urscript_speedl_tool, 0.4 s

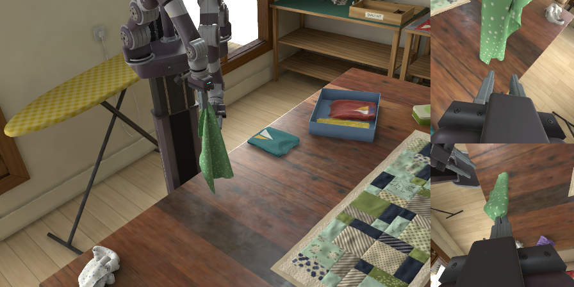R -113 791 1428, 0 100 0, 67 0 -74, 2. L -92 1021 1588, -11 64 -76, -99 0 14, 34. Base. Camera 1214, -5 56 83, 100 9 0

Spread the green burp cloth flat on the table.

speedl(in_tool([0.000, 0.000, 0.000, 0.00, 0.00, 0.00]), a=5) # right
rq_move(255) # right
speedl(in_tool([0.000, 0.000, 0.001, 0.00, 0.00, 0.00]), a=5) # left
rq_move(163) # left
set_base([0.000, 0.000, 0.000])
